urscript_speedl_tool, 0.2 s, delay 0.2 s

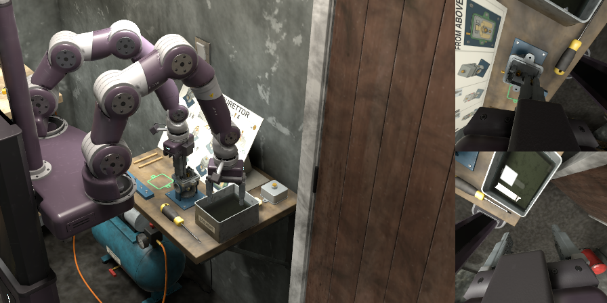R -1 1072 1380, 1 100 0, 99 0 -10, 79. L -148 1138 1611, 1 100 -1, -61 0 -79, 5. Base. Camera 1255, 0 55 83, 100 0 0

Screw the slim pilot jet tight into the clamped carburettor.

speedl(in_tool([0.000, 0.000, 0.000, 0.00, 0.00, 0.00]), a=5) # right
rq_move(39) # right
speedl(in_tool([0.000, 0.000, 0.000, 0.00, 0.00, 0.00]), a=5) # left
rq_move(255) # left
set_base([0.000, 0.000, 0.00])
